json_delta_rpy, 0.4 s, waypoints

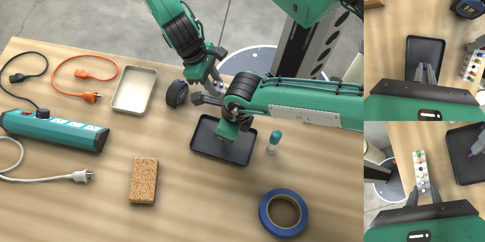R 420 88 28, -25 40 -88, 85 53 0, 31. L 499 224 48, 7 -12 -99, -85 -52 0, 9. Camera 799 506 887, -25 -40 -89, -82 58 -3

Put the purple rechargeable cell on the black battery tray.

{"right": {"position": {"x": 0.1, "y": 0.1, "z": -0.7}, "rotation": {"roll": -0.1, "pitch": 0.0, "yaw": 0.0}, "grip": 0.00}, "left": {"position": {"x": -0.6, "y": -0.1, "z": -1.0}, "rotation": {"roll": 0.0, "pitch": 0.1, "yaw": 0.0}, "grip": 0.24}}
